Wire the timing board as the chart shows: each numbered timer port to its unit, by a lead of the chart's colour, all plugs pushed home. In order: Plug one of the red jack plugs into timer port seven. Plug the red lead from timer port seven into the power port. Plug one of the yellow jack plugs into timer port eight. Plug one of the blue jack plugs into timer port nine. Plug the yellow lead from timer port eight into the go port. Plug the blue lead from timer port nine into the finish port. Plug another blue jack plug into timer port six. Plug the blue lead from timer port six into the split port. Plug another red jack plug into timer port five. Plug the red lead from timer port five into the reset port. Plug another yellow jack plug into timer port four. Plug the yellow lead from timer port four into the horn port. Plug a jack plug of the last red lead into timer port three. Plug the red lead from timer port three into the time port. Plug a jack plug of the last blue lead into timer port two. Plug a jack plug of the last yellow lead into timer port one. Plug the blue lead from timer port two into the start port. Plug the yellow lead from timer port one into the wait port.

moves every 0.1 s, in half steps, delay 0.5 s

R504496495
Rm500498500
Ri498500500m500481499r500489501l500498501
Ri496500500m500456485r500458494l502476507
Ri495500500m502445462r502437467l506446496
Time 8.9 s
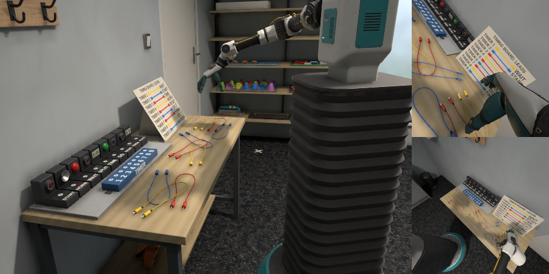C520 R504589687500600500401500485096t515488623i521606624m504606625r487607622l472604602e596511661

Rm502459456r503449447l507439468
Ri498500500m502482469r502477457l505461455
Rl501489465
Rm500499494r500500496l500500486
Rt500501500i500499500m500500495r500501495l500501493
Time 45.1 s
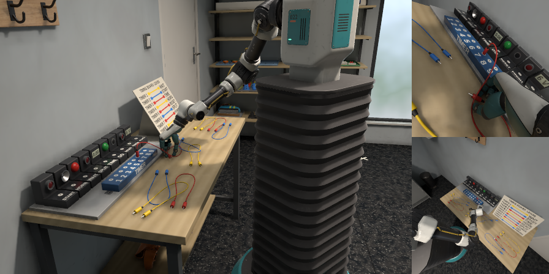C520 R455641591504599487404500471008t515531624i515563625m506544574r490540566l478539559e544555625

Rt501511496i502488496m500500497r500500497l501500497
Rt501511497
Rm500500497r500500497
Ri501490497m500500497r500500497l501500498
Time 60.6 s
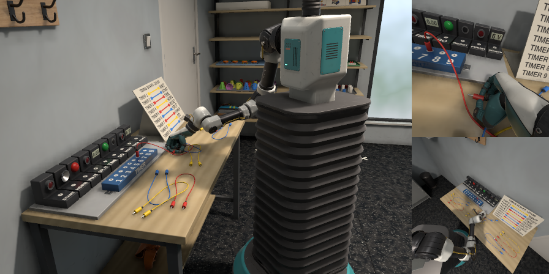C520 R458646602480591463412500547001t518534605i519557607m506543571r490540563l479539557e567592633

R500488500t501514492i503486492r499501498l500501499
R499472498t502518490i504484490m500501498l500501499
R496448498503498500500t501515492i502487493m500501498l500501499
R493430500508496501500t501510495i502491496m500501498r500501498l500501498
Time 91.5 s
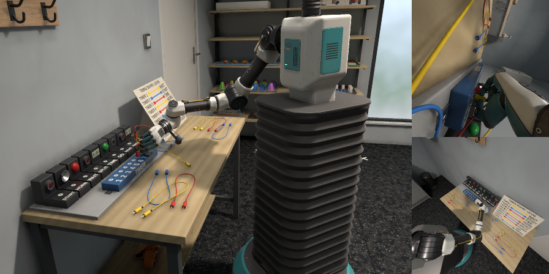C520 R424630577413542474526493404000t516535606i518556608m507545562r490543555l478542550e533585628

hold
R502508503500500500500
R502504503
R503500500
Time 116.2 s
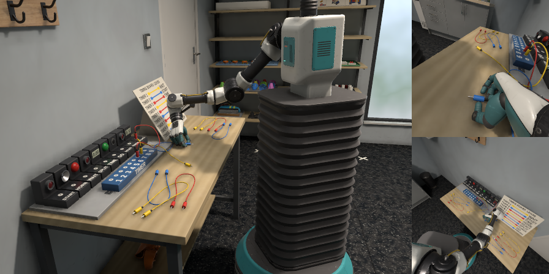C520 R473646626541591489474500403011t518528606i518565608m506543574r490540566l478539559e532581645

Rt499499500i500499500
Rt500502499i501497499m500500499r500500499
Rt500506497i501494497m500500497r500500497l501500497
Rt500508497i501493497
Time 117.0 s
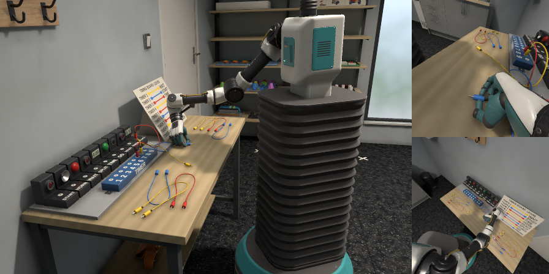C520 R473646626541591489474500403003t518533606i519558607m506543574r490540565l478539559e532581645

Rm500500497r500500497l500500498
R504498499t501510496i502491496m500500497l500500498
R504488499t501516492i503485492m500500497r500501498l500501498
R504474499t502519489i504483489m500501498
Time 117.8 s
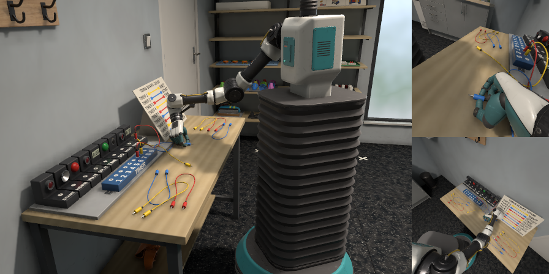C520 R473646626541591490474500403001t518534606i519556607m506543566r491540558l479540553e532581645

R510458477493474513500t501512493i500489493r500502499
R509468475492470516500t501509495i501491495
R505472471492470519500
R504474469490472520500
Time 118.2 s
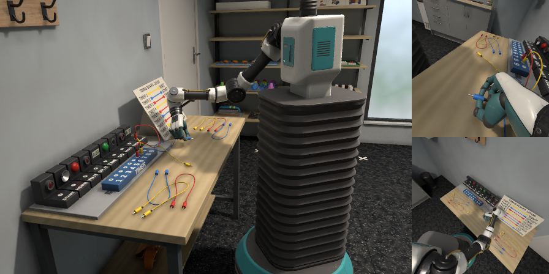C520 R474637626539592491478499402001t518535607i520556608m506545563r490541556l478541551e535582648

R499474466490474523500
R493474465489476526500
R486474463489478529500
R480476460488482530500
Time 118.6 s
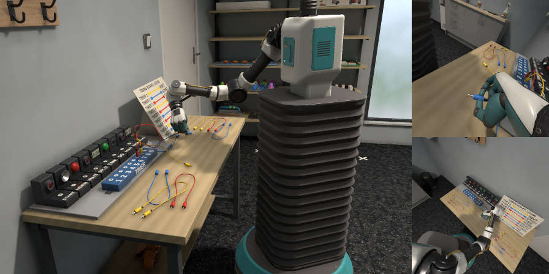C520 R475628620528596493501492400001t518534607i519556608m506545562r490543555l478542550e537583648

R474478459489486531500
R470480458488488534500
R466482458488492534500
R462482461488496534500
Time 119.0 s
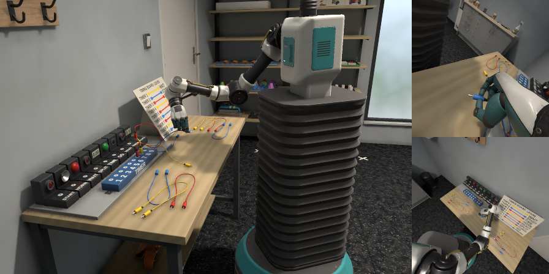C520 R472624613512599489521487403001t518534607i519556608m506545562r490543555l478542550e537584645

R460482460490498536500
R456484463491500537500
R455486464491500537500
R454486467491502537500t501511494
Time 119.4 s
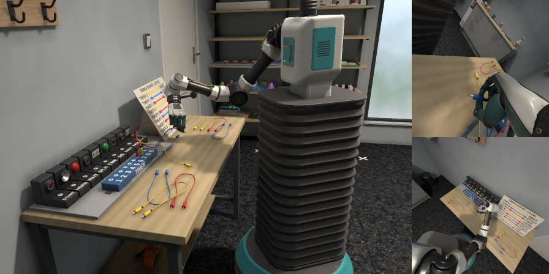C520 R466620605492598482533486407001t518534607i519556608m506545562r490543555l478542550e536585642

R454486470491506537500t501510495
R452488471492508539500t501512494i501490494
R453488475494508538500t501511494i501490495
R455490477495508536500t501513493i502489494
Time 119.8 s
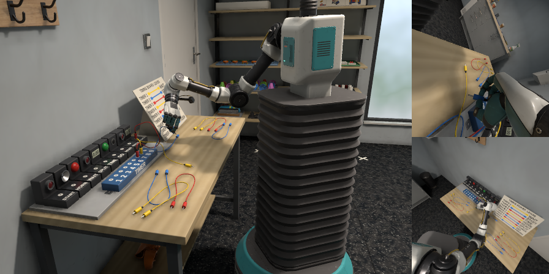C520 R454617595464589474538488408001t518534607i519556608m506545562r490543555l478542550e536586637

R455490481494510538500t502514492i503487493
R458492484494510535500t502516490i503486491
R462496486496512534500t502518489i503484490
R463498488497512532500t501517490i503485490
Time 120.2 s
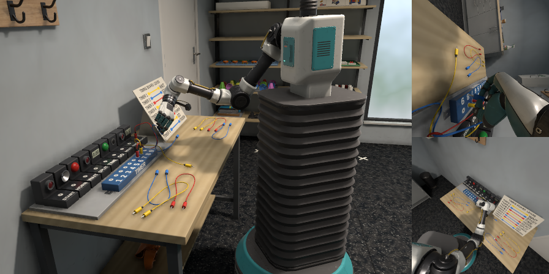C520 R443615590443577471537492407001t518534607i519556608m506545562r490543555l478542550e537587634

R471506492497508525500t502518490i504484490
R480512493496506518500t502519488i504483488
R490514497499504511500t501518490i503484490
R499512498t501514493i503487493
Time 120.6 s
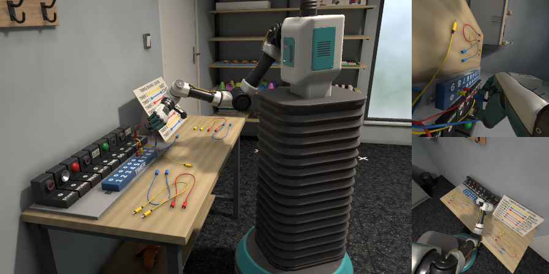C520 R431613586421555474530498405001t519535606i519556608m506545562r490543555l478542550e539589630

R502504499t500509495i502491495
hold
Rt500510495
hold
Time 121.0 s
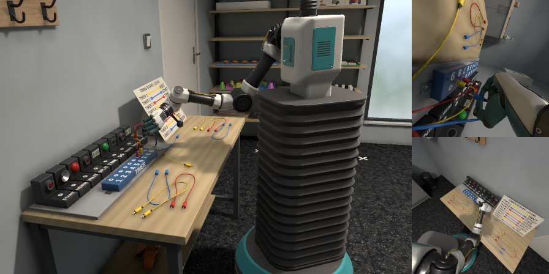C520 R426615585413544477526500403001t519535606i519556608m506545562r490543555l478542550e539589628

hold
hold
hold
R504496499
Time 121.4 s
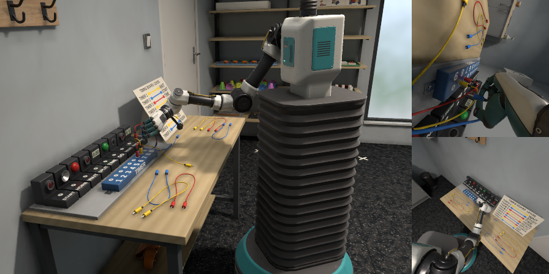C520 R426616585413543477526500403001t518534607i520556608m506545562r490543555l478542550e539589628

hold
hold
hold
hold
hold
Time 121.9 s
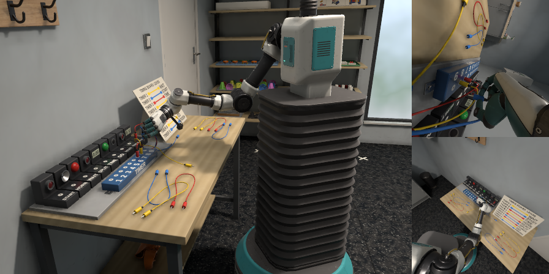C520 R426616585413543477526500403001t518534607i520556608m506545562r490543555l478542550e539589628

hold
hold
hold
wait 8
R502506499496500501500
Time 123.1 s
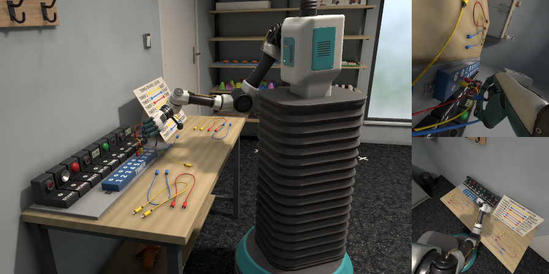C520 R426616585413543477526500403001t518534607i520556608m506545562r490543555l478542550e539590628

R500518497490500500500
R502530499485500497500
R500536500485500497500
R500528500489500499500
R502516499
hold
R503498498
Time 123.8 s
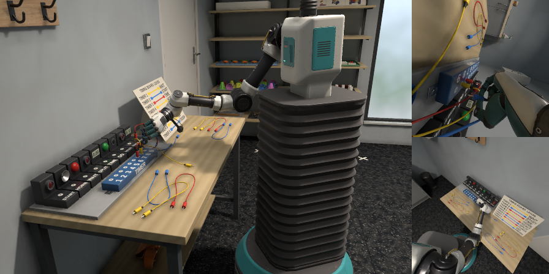C520 R426619585413542475526495403001t518534607i520556608m506545562r490543555l478542550e539589628

hold
hold
R503498500
R503500500
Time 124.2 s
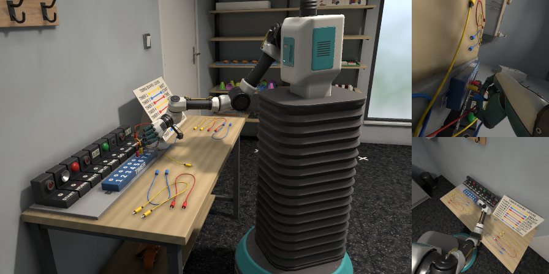C520 R426625585413541472525488404001t518534607i520556608m506545562r490543555l478542550e537588630

R504504499
R503506498
R503506498
R502504499
R503502500
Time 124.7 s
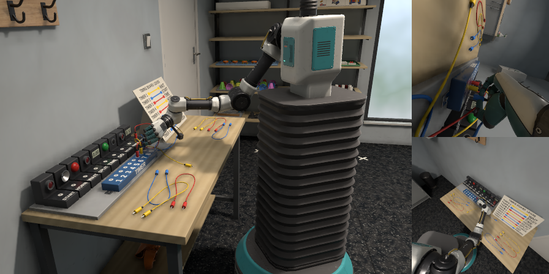C520 R426625585413541472525488404001t518534607i520556608m506545562r490543555l478542550e537588630

Rt502511494i501490494
R503500500t502513493i501488493
Rt502515492i502486492
Rt502519489i502483489l500500501
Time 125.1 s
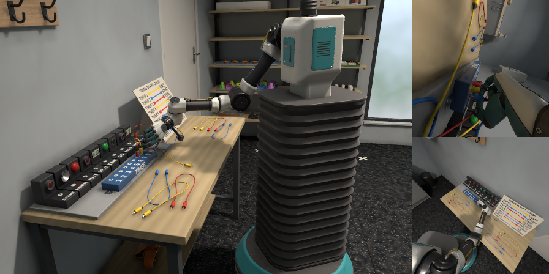C520 R426627585413541472525488404001t517534607i520556608m506545562r490543555l478542550e537588629

R504506502t503522486i503481486
R507510502t504523485i505480485
R508516504
R506520505
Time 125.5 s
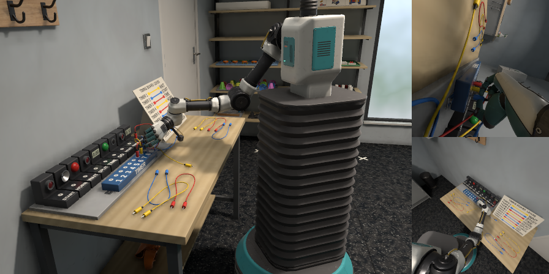C520 R426627585413541472525488404001t517534607i521556608m506545562r490543555l478542550e537588629

R506522505
R508526507
hold
R506518505
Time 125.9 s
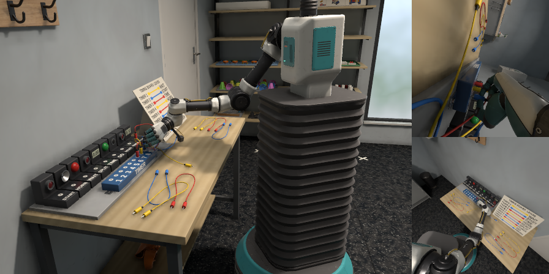C520 R426629585413541472525488404001t517535606i519556608m506545562r490543555l478542551e537588629

hold
hold
R505510504500500500500
R504506502
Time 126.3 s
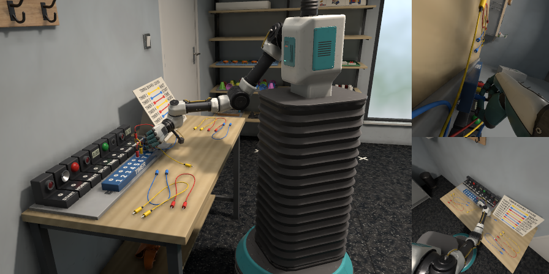C520 R426631585413540472526488404000t515536606i518557608m506545562r490543555l478542551e536587629

R503500500501500502500
R502496499t505521486i505479485
Rt503515491i503485490m500499503r500499502l501500501
Rt502504498i501498497m500499506r500498506l501499502
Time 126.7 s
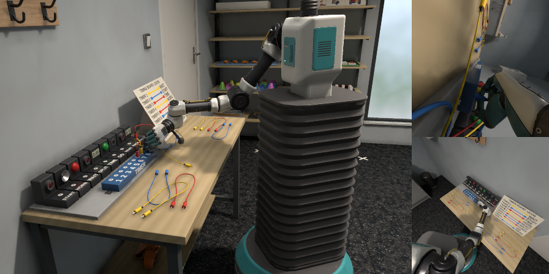C520 R426631585413540472525488404000t515536606i518557608m506545562r490543555l478542551e536587630

Rt501494500i499508499m500499510r500499506l501498507
Rt501492501i498510500m500499509r500498508
Rt501492501i498509500m500500506
Rt500496500i499504500l500499502
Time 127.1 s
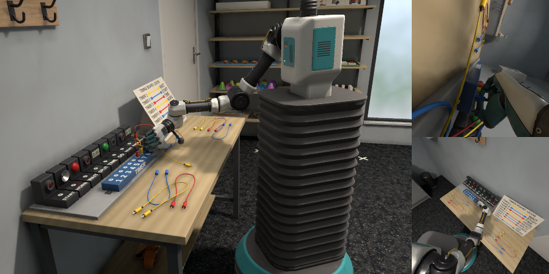C520 R426630585413540472525488404000t516535606i519556608m506545562r490543556l478542551e536587630

Rt500499500i500500501l500500501
R503494498t500501500i500499501l500500501
R506488501i500499500
R511480501
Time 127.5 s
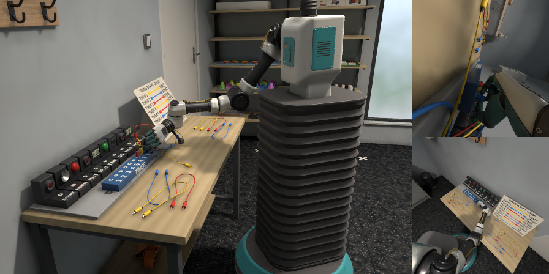C520 R426631585413540472525488404009t517530606i518565607m506543573r490541564l479540558e536587630

R518466504
R524454505
R522454506
R518464504
R508480501
